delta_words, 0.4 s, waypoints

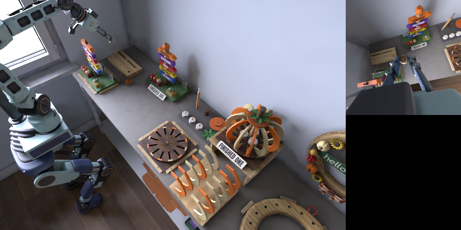R -325 651 1019, 43 83 36, 63 1 -77, 28. Base. Camera 1053, -1 78 62, 100 1 0

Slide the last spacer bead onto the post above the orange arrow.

R left 132 down 37 away 92 tipaway 0 close 11 B500500500
